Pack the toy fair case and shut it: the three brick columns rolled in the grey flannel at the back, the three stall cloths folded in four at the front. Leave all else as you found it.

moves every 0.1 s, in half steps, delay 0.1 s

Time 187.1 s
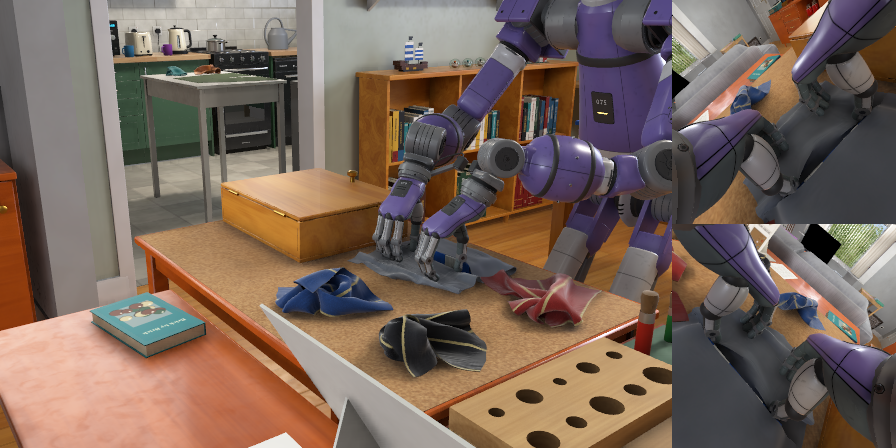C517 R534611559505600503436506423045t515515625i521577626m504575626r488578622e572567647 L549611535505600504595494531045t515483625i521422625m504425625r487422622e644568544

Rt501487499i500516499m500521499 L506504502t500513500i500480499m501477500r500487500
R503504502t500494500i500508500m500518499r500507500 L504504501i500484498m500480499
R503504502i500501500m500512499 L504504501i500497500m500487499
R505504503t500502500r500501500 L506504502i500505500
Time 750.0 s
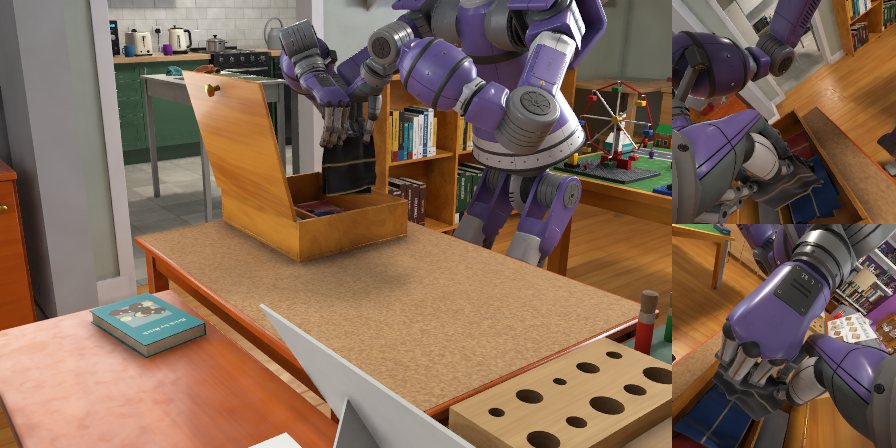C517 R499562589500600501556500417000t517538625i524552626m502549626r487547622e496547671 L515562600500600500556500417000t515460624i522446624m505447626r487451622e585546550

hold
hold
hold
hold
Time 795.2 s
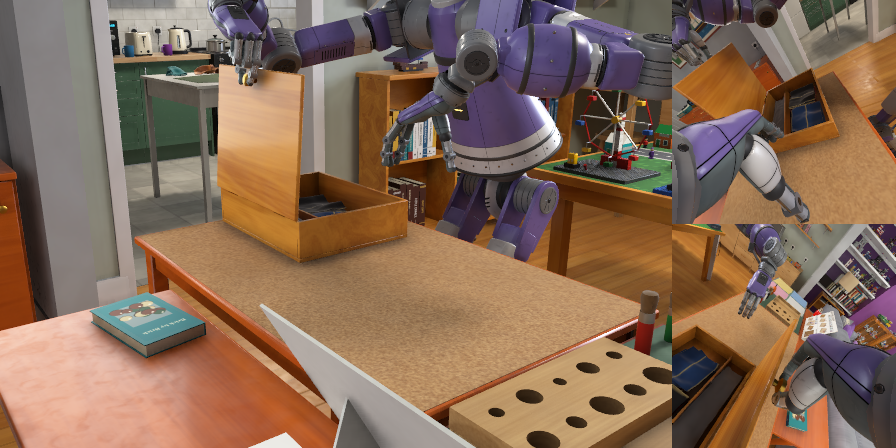C517 R459530586494600496556500417009t515530624i516562625m507545563r489543556e467524662 L539565551500600500581500441096t515512623i521396625m504394625r487393622e630521529

R551500535499500502500e499520540
R533498523
R513496509
hold
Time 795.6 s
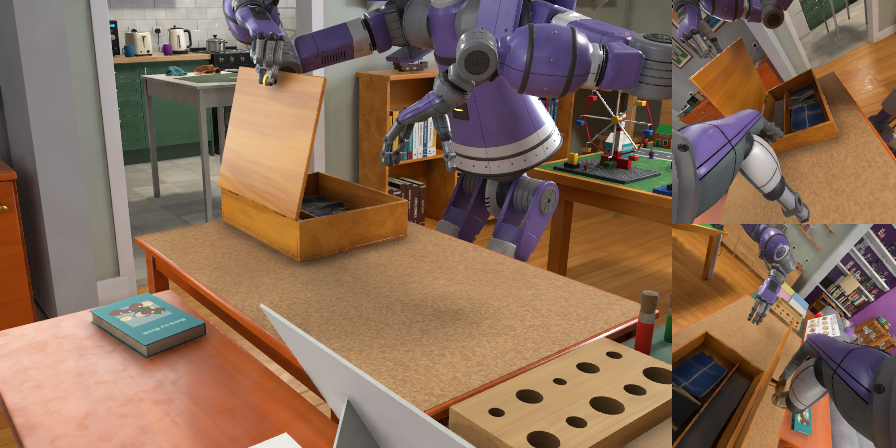C517 R466530591493600495555500417008t515530624i516562625m507545563r489543556e467527667 L539565551500600500581500441096t515512623i521396625m504394625r487393622e630521529

hold
hold
hold
hold
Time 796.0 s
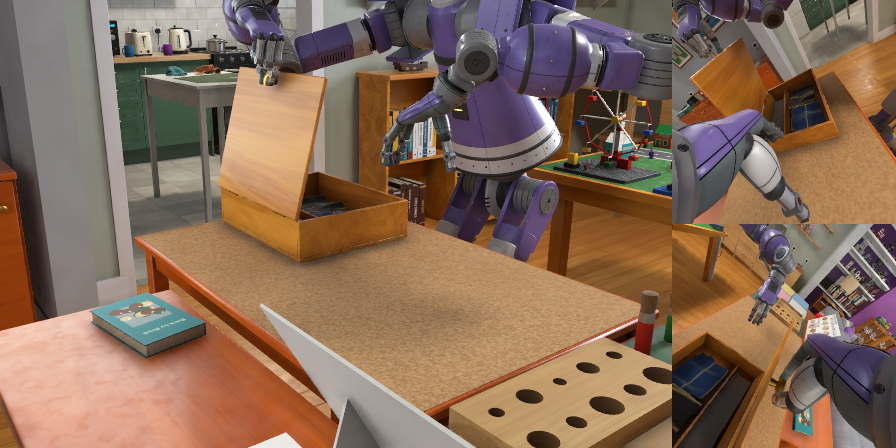C517 R466530591493600495556500417008t515530624i516562625m507545563r489543556e467527667 L539565551500600500581500441096t515512623i521396625m504394625r487393622e630521529

hold
hold
hold
hold
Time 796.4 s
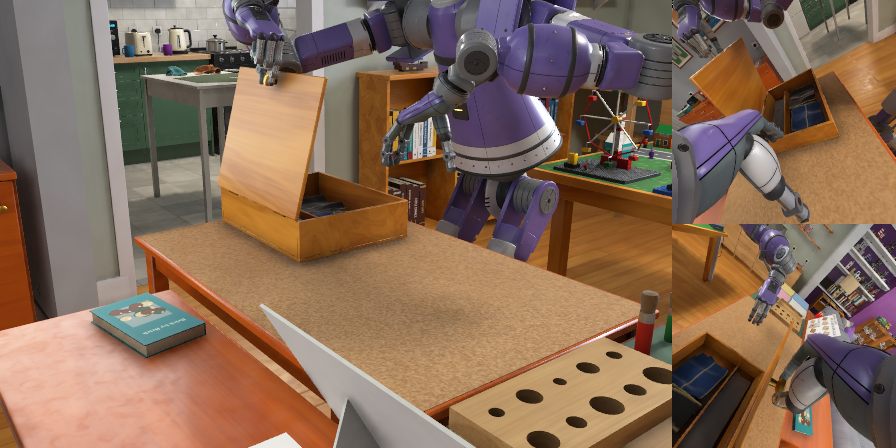C517 R466530591493600495556500417008t515530624i516562625m507545563r489543556e467527667 L539565551500600500581500441096t515512623i521396625m504394625r487393622e630521529

hold
hold
hold
hold
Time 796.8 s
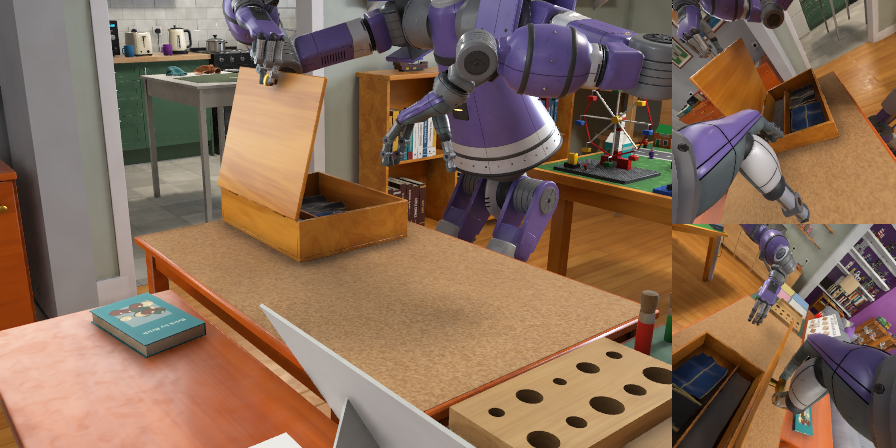C517 R466530591493600495556500417008t515530624i516562625m507545563r489543556e467527667 L539565551500600500581500441096t515512623i521396625m504394625r487393622e630521529

hold
hold
hold
hold
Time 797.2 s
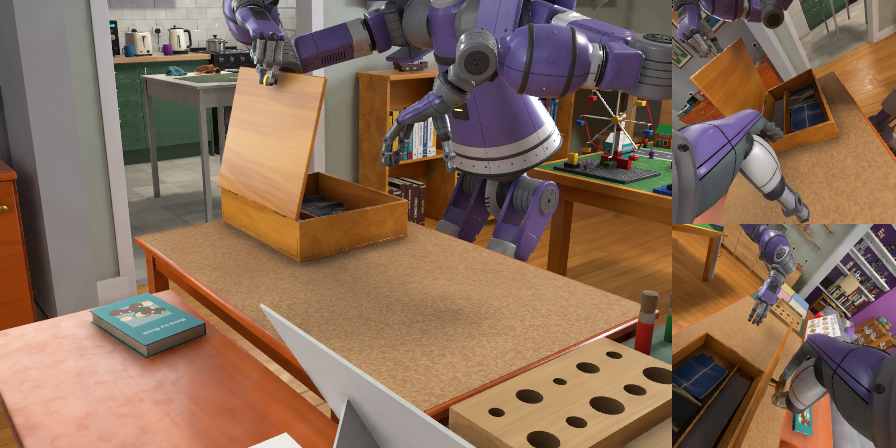C517 R466530591493600495556500417009t515530624i516562625m507545563r489543556e467527667 L539565551500600500581500441096t515512623i521396625m504394625r487393622e630521529

hold
hold
hold
hold
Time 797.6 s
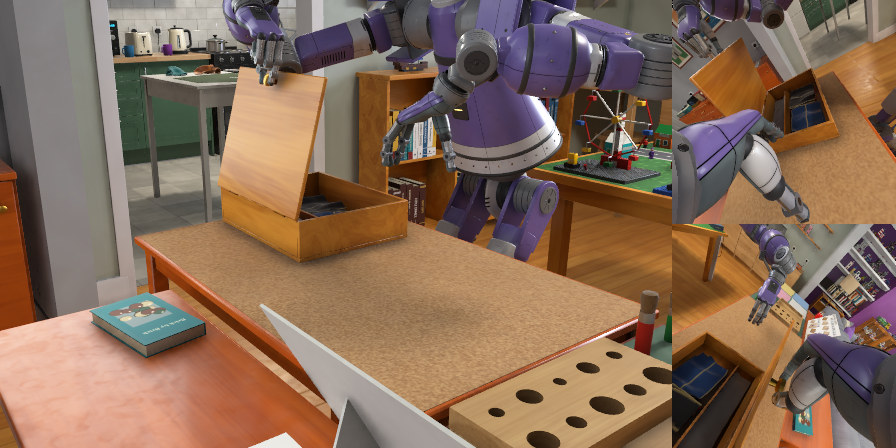C517 R466530591493600495556500417008t515530624i516562625m507545563r489543556e467527667 L539565551500600500581500441096t515512623i521396625m504394625r487393622e630521529

hold
hold
hold
hold
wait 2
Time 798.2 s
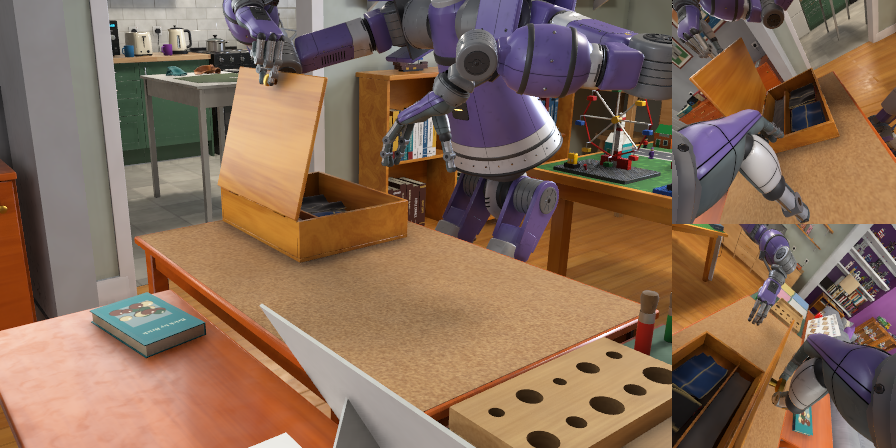C517 R466530591493600495556500417008t515530624i516562625m507545563r489543556e467527667 L539565551500600500581500441096t515512623i521396625m504394625r487393622e630521529

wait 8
R510498507499498502500
R520502514
R533506523
R540510527501500503500
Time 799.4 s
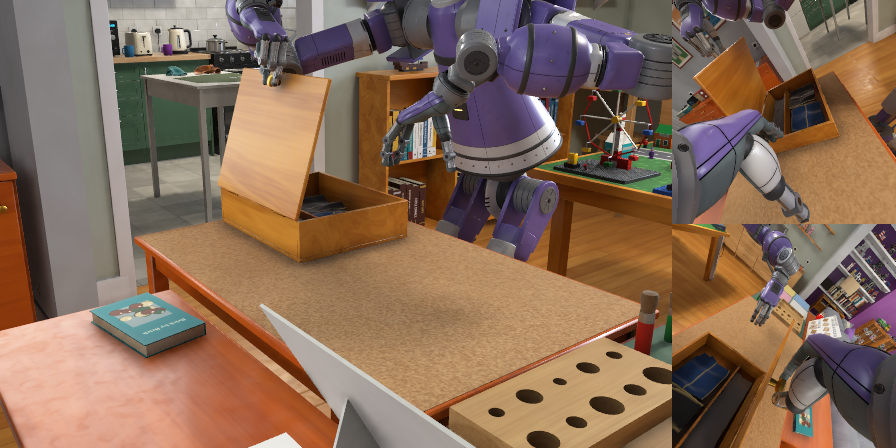C517 R469531594492600494556499417008t515530624i516562625m507545563r489543556e467529670 L539565551500600500581500441096t515512623i521396625m504394625r487393622e630521529

R545514530502500501500
R548518533
R550524534
R548526533502500497500
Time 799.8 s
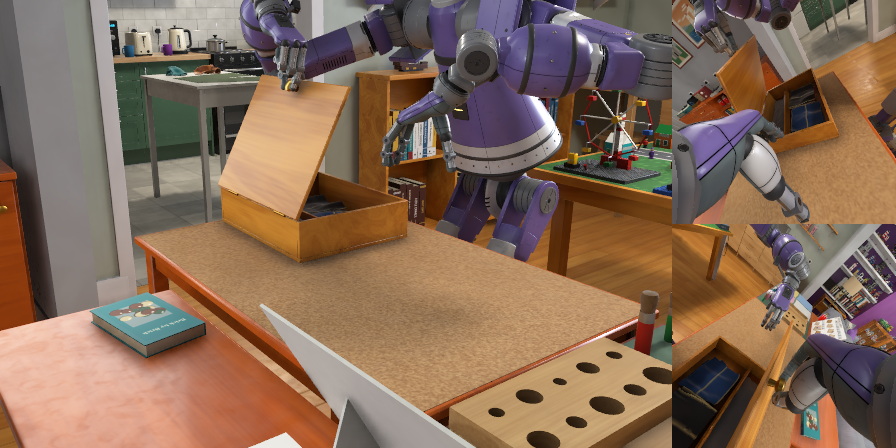C517 R479535600491599494556500417008t515530624i516562625m507545563r489543556e469534677 L539565551500600500581500441096t515512623i521396625m504394625r487393622e630521529

R546528532
R545532530
R545534530502498497500
R543536529503500495500
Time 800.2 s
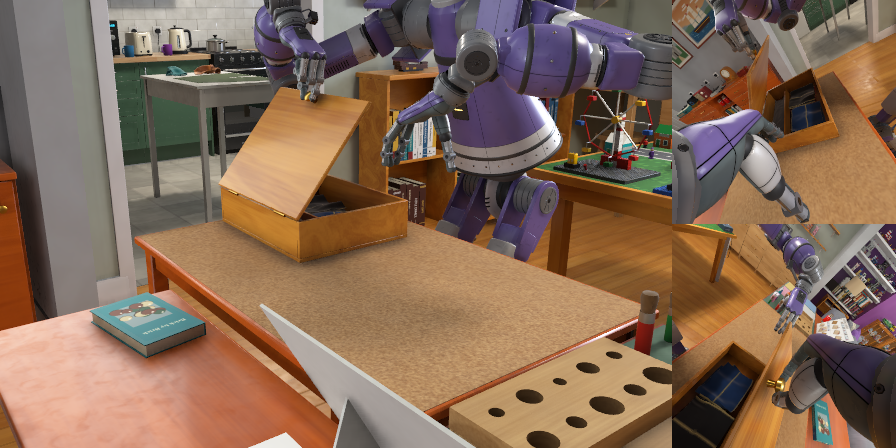C517 R488542606493600495556500417008t515530624i516562625m507545563r489543556e471539684 L539565551500600500581500441096t515512623i521396625m504394625r487393622e630521529

R540538527503500495500
R538540526503500495500
R533538523
R531538521502498497500
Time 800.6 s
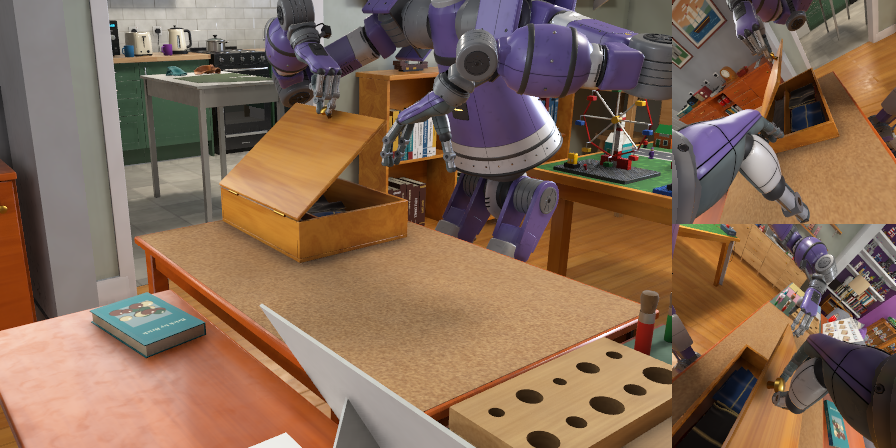C517 R496550612495600497556500417008t515531624i516562625m507545563r489543556e475544691 L539565551500600500581500441096t515512623i521396625m504394625r487393622e630521529

R525532517502500497500
R518526512502500497500
R512514508
hold
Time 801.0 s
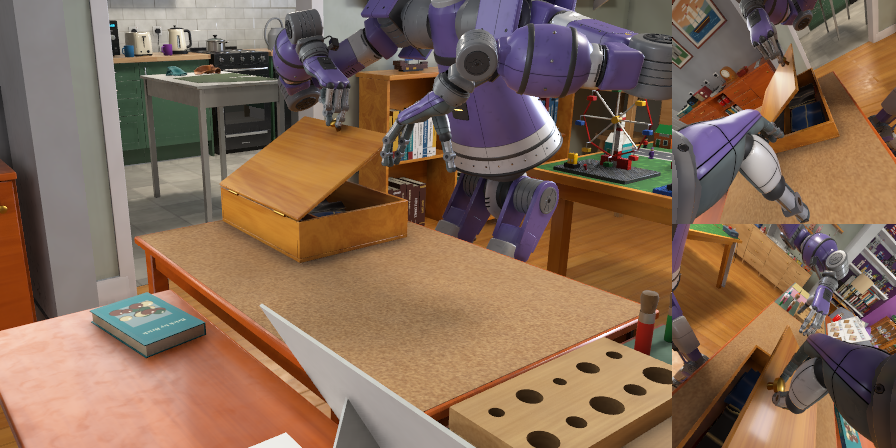C517 R500556614497600498556500417008t515531624i516562625m507545563r489543556e478547695 L539565551500600500581500441096t515512623i521396625m504394625r487393622e630521529

hold
Rt504521492
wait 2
R508506503501500498500
R514518507
R521530512502500497500
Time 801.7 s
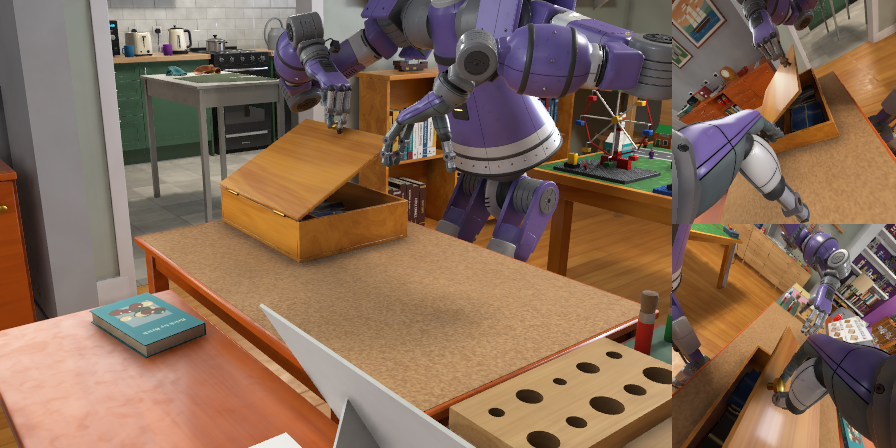C517 R501558615498600498556500417008t515530624i516562625m507545563r489543556e479548696 L539565551500600500581500441096t515512623i521396625m504394625r487393622e630521529

R523538513
R523542513502500497500
R520544514
R518544512502498497500
